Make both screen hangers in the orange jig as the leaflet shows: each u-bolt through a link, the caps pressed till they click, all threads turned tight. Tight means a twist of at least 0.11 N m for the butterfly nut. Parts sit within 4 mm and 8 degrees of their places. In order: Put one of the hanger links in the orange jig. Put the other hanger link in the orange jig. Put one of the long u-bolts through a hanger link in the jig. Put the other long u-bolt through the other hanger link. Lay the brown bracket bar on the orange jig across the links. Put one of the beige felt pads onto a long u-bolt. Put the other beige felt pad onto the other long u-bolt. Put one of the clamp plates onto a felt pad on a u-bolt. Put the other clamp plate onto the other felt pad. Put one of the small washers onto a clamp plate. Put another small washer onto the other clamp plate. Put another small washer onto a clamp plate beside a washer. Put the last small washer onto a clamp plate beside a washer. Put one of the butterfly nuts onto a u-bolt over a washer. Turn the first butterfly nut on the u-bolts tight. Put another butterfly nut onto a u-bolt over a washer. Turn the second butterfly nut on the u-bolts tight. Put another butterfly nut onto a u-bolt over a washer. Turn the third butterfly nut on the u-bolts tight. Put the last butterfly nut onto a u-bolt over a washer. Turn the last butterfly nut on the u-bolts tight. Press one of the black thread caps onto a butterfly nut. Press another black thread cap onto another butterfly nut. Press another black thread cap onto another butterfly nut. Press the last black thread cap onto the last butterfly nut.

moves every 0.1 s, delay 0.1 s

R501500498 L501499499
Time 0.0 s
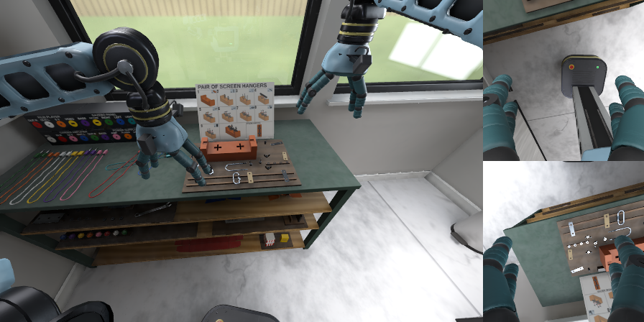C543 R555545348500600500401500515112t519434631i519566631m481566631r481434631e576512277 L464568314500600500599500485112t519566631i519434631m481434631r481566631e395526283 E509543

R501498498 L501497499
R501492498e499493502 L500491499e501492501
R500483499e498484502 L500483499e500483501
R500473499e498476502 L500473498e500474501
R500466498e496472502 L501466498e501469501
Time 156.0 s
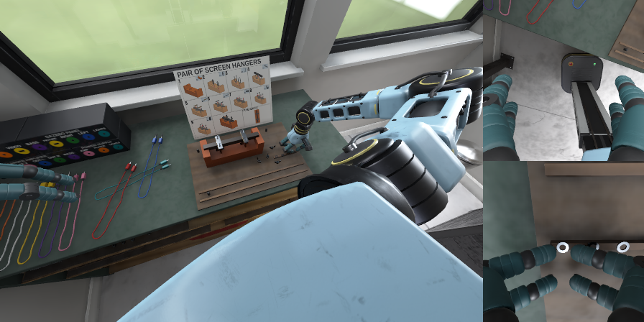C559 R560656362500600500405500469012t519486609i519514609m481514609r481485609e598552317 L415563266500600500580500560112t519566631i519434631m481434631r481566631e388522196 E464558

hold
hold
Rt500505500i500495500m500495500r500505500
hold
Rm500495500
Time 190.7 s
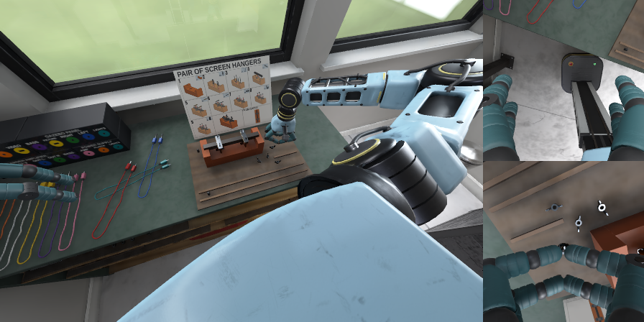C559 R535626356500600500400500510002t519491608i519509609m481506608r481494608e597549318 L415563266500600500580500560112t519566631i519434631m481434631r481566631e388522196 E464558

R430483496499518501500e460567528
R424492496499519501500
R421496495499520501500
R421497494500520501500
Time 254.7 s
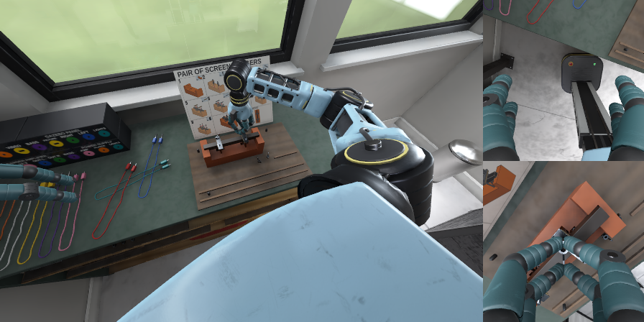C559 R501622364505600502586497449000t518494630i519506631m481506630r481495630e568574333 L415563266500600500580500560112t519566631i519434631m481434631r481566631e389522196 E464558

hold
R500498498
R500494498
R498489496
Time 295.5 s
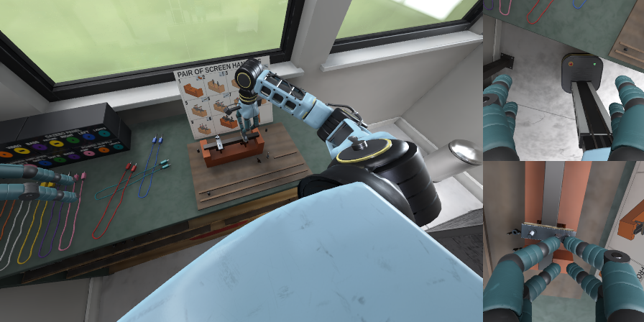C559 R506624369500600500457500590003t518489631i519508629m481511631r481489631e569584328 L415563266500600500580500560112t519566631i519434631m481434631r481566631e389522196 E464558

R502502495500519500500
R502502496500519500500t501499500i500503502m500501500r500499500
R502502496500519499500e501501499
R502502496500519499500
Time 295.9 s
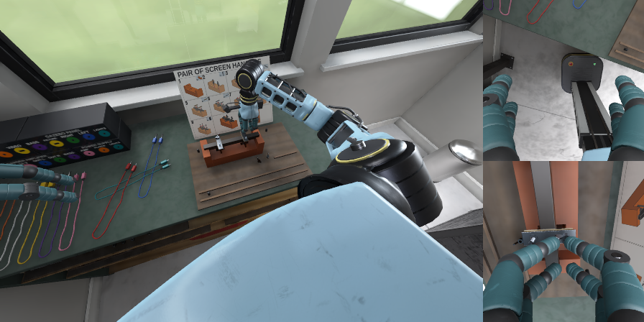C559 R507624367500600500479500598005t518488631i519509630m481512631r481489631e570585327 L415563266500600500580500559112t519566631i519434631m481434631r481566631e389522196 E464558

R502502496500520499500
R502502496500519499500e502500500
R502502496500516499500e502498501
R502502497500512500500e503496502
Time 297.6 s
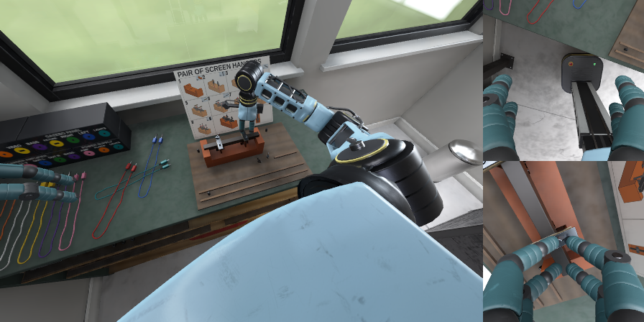C559 R506624366500600501509499600008t518487632i519511631m481511631r481491631e570585326 L415563266500600500580500560112t519566631i519434631m481434631r481566631e389522196 E464558

hold
hold
hold
R501504497500507499500e501498501
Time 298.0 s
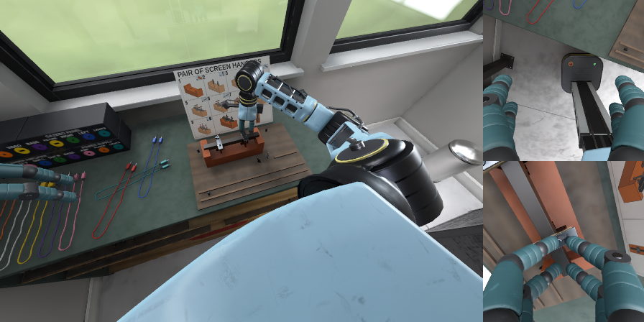C559 R506624366499600501509499600008t518487632i519511631m481511631r481491631e570585326 L415563266500600500580500560112t519566631i519434631m481434631r481566631e389522196 E464558

R501504496500514499500e502496502
R501504496499514499500e502496502
hold
hold
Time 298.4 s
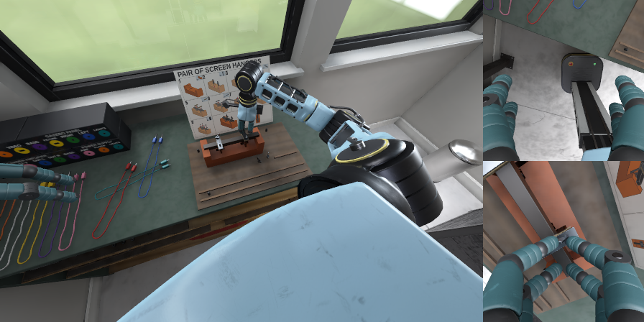C559 R506624365499600501521499598008t518487632i519511631m481511631r481491631e571584327 L415563266500600500580500560112t519566631i519434631m481434631r481566631e389522196 E464558

Rt500500499i500502500m500503500r500496500
hold
Ri500503500r500497500
Ri500502501
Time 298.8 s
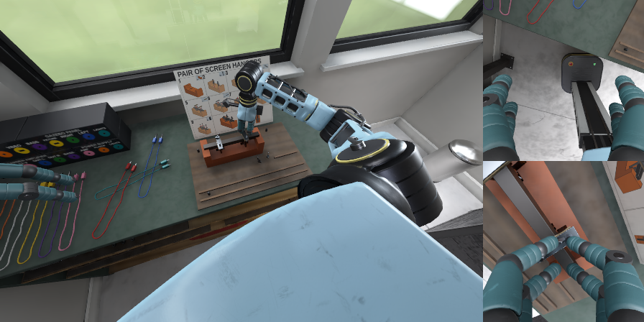C559 R506624365499600501523500597009t519487631i519512630m481512631r481488631e571584327 L415563266500600500580500559112t519566631i519434631m481434631r481566631e389522196 E464558

Ri500503502
hold
R501503498500505499500
R501503497500513499500
R500503497500514500500i500503502
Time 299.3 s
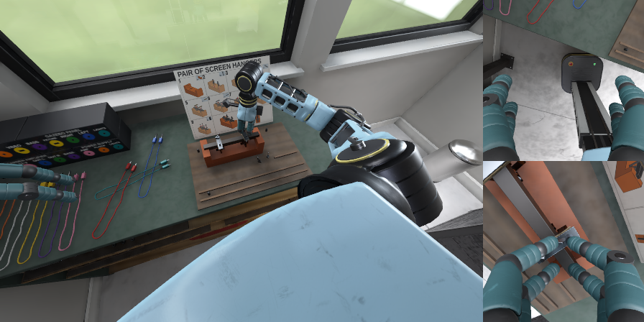C559 R506624365500600501528499596009t519487631i519512630m481513631r481487631e571584327 L415563266500600500580500560112t519566631i519434631m481434631r481566631e389522196 E464558

Ri500503503
Ri500504503
R502503498499501499500
hold
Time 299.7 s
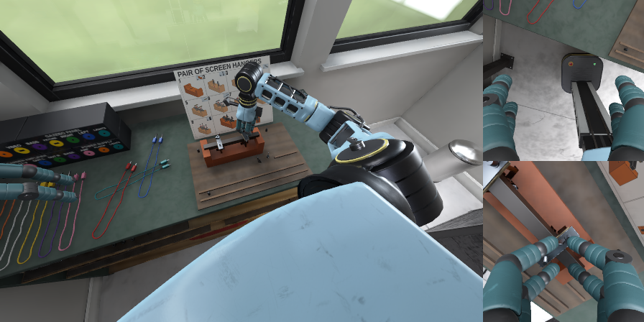C559 R506624365499600501536499593009t519487631i519512631m481513631r481487631e571585326 L415563266500600500580500560112t519566631i519434631m481434631r481566631e389522196 E464558

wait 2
R502498498t500498500i500507502m500502500r500498500
R502492498i500508502e501493504
R502486499r500498500e502489506
R502483499i500507502e502487507
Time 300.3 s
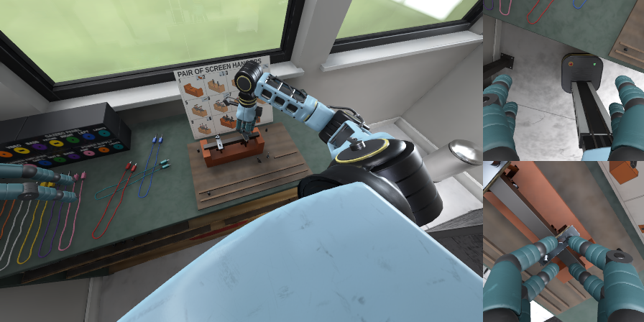C559 R506623364500600500536500593014t519485631i519515632m481515631r481486631e571583327 L415563266500600500580500560112t519566631i519434631m481434631r481566631e389522196 E464558

R501486499i500503500
Ri500498499
Ri500496498
Ri500496499
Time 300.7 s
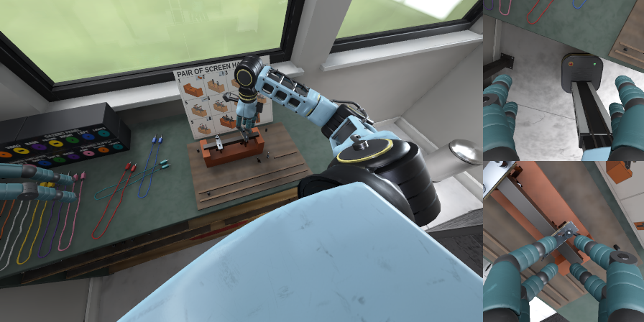C559 R506619364500600500536500593018t519485631i519519632m481515631r481485631e571581328 L415563266500600500580500560112t519566631i519434631m481434631r481566631e389521196 E464558

Ri500497499
hold
R501499499500499500500
R500499499500493500500
R499500499500483500500
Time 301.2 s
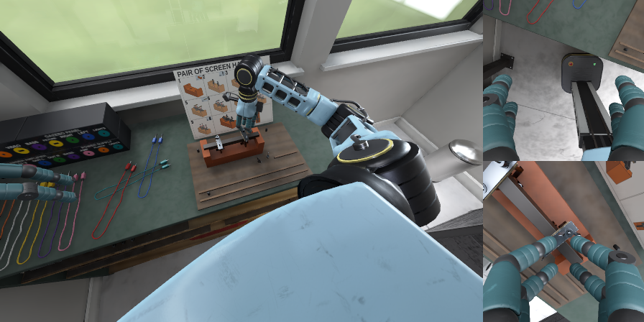C559 R506619364500600500535500594015t519485631i519515631m481515631r481485631e571581328 L415563266500600500580500560112t519566631i519434631m481434631r481566631e389521196 E464558

R497500500500469500500
R496500500500456500500
R495500500500445500500
R495500500500437500500
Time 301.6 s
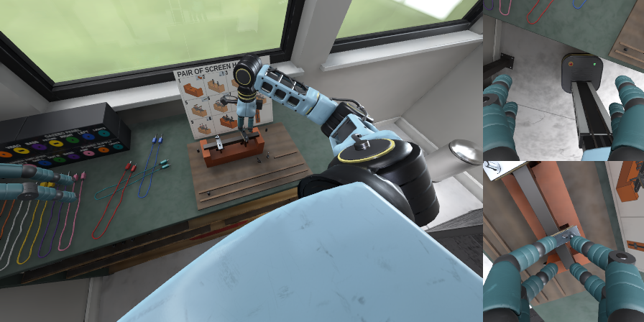C559 R505619364500600500495500600014t519485631i519515631m481515631r481485631e571580329 L415563266500600500580500560112t519566631i519434631m481434631r481566631e389522196 E464558

R494500500500434500500
R494500500500432500500
R494500500500432500500
R494500500500431500500
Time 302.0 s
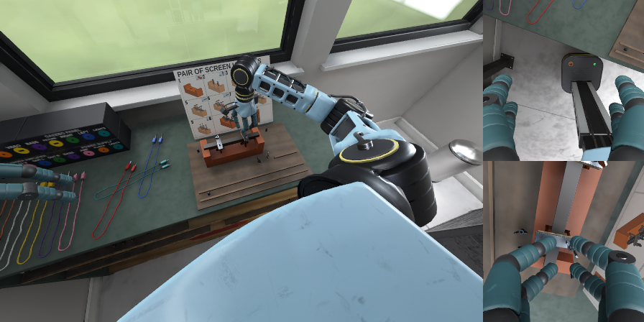C559 R503619365500600500438500578014t519485631i519515631m481515631r481485631e570578330 L415563266500600500580500560112t519566631i519434631m481434631r481566631e389521196 E464558

R495500500500431500500
R494499500500431500500
R494499500500431500500
R494500500500432500500
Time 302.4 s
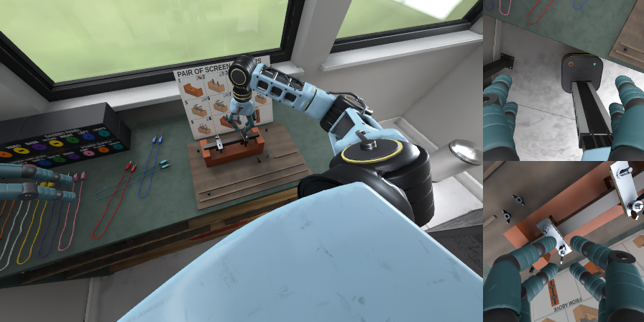C559 R501619365500600500400500507014t519485631i519515631m481515631r481485631e569576332 L415563266500600500580500559112t519566631i519434631m481434631r481566631e389522196 E464558

R494500500500432500500
R494500500500432500500
R494499500500431500500
R495500500500431500500
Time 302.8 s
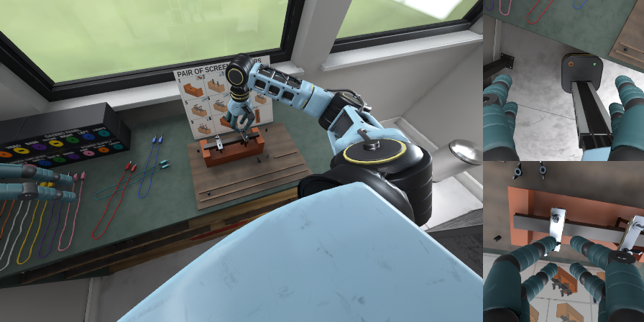C559 R499620365500600500421500439014t519485631i519515631m481515631r481485631e568575333 L415563266500600500580500560112t519566631i519434631m481434631r481566631e389522196 E464558

R494500500500431500500
R495500500500432500500
R494500501501435500500
R495501500501441500500
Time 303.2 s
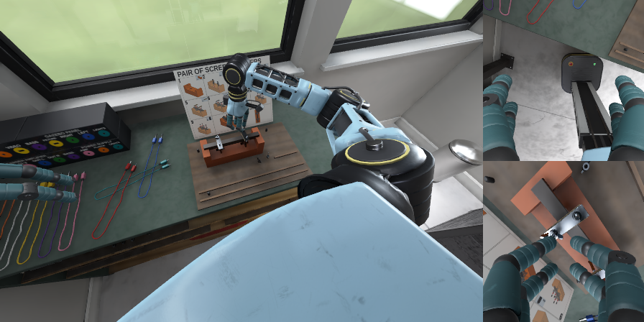C559 R497620366500600500482500402014t519485631i519515631m481515631r481485631e566573334 L415563266500600500580500560112t519566631i519434631m481434631r481566631e389522196 E464558

R496504500500452500500
R498508499500464500500
R499512499500477500500
R499514499
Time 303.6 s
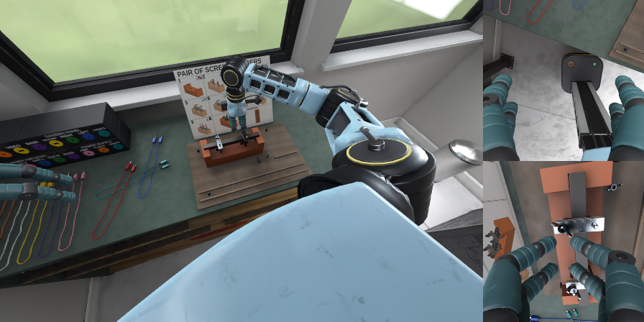C559 R496622366500600500526500404014t519485631i519515631m481515631r481485631e565573334 L415563266500600500580500559112t519566631i519434631m481434631r481566631e389522196 E464558

R500511499500494500500
hold
hold
hold
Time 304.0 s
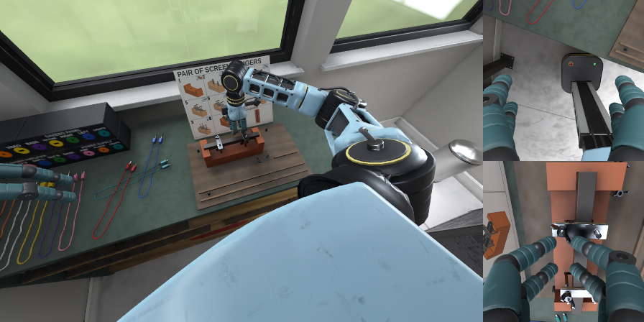C559 R496624366500600500531500405015t519485631i519516631m481515631r481485631e565574334 L415563266500600500580500560112t519566631i519434631m481434631r481566631e389522196 E464558

hold
R500500501501506501500r500501500
R500500502501512501500t500503499i500493498m500495498r500506498
R500500503500517500500t500508497i500487495m500488496r500513495
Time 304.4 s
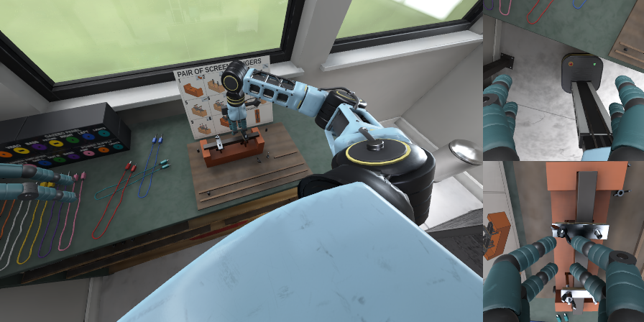C559 R496625366500600500527500404015t519485631i519516631m481515631r481486631e565574334 L415563266500600500580500560112t519566631i519434631m481434631r481566631e389522196 E464558

R500500503500519500500t500512495i500480491m500482492r500518491
R500500503500519500500i500480491r500515493e497499501
R500500504500519500500t500507498i500481492m500489495r500511495
R500499504500519500500t500492504i500501501m500507503r500492503
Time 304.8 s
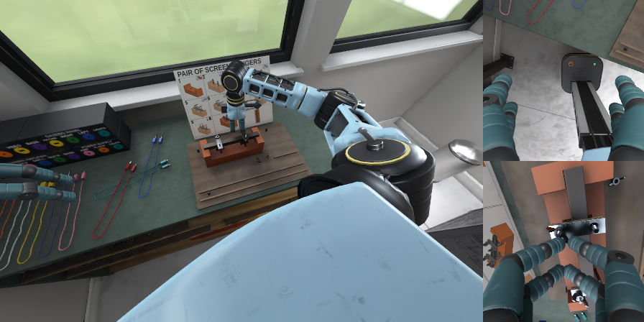C559 R496625367500600500507500400000t518495627i519511630m481506628r481495627e565575334 L415563266500600500580500560112t519566631i519434631m481434631r481566631e388522196 E464558

R500499505500520500500t500489506i500502502r500491504
R501500505500520500500t500488505m500507503
R502500504500520500500r500495502
R502500502501519500500t500500499
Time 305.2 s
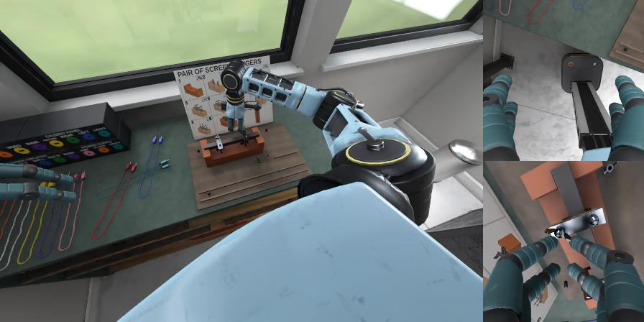C559 R496625368500600500486500401015t518484632i519515632m481513631r481487631e564575334 L415563266500600500580500560112t519566631i519434631m481434631r481566631e389522196 E464558

R502499502501519500500t500503499m500500501r500500501
R502499502500519500500i500498499r500501500
R502500502500519500500i500498499
R502500502500519500500t500502499i500497499
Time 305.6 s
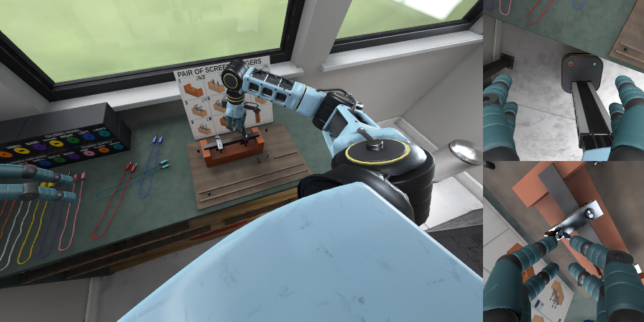C559 R496625369500600500466500406012t518486631i519514632m481513631r481487631e564575334 L415563266500600500580500559112t519566631i519434631m481434631r481566631e389522196 E464558

R502500502500519500500i500499500
R503500501500520500500
R503500501500520500500t501500500
R503500501500520500500
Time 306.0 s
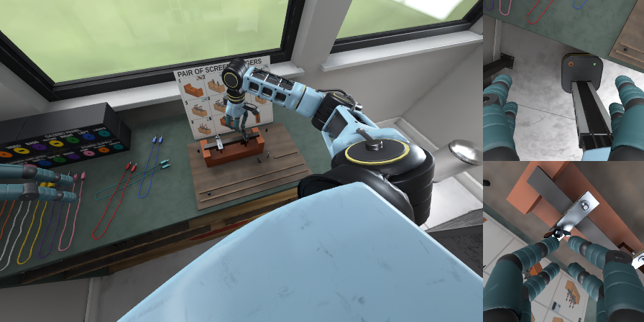C559 R496625370500600500447500415009t518488630i519513631m481513632r481487631e564576333 L415563266500600500580500559112t519566631i519434631m481434631r481566631e389522195 E464558

R504500501500519500500
R504500501500519500500
R505500501500520500500t501498501
R505500500500520500500t502498501
